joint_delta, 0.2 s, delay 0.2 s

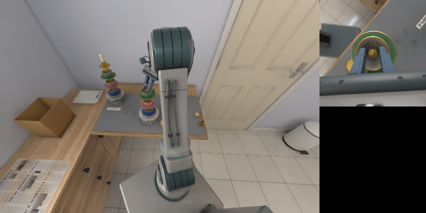R joints 17 21 -10 96 27 84 44, 492 -103 1121, -9 49 -87, 98 20 0, 25. Torso joints 543. Base. Head -31 48. Camera -9 109 1554, 58 -35 -74, -52 -86 0

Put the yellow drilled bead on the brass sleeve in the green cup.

R526513490457492541483504 E501500
